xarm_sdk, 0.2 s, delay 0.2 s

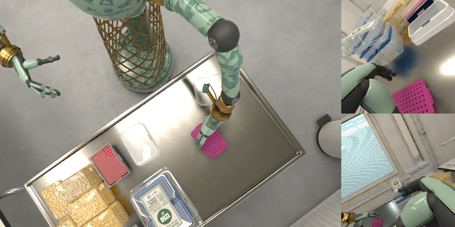R 351 -67 1140, -19 95 -24, 98 21 7, 81, tips 13 -10 103, 18 89 104, 3 90 105. L 418 385 910, 9 4 -100, -94 33 -7, 81, tips 12 18 100, 18 -96 100, 4 -97 101. Camera 472 277 1887, -9 -2 -100, -17 99 -1
right.set_servo_cartesian([351.5, -66.6, 1140.3, 164.2, -75.6, 117.5])
right.set_gripper_position(850)
right.move_thumb(12.6, -10.3, 103.3)
right.move_index(17.8, 89.0, 104.3)
right.move_middle(3.4, 89.6, 105.3)
left.set_servo_cartesian([417.7, 385.1, 910.1, -175.8, 3.9, -109.1])
left.set_gripper_position(850)
left.move_thumb(12.3, 17.6, 99.6)
left.move_index(17.8, -95.9, 100.4)
left.move_middle(3.7, -96.8, 101.2)

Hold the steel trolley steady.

right.set_servo_cartesian([350.9, -66.5, 1140.6, 163.8, -75.6, 117.8])
left.set_servo_cartesian([425.2, 387.1, 901.1, -178.2, 6.4, -125.3])
left.move_thumb(12.8, 18.1, 98.8)
left.move_index(17.8, -96.0, 100.3)
left.move_middle(3.7, -96.2, 101.1)
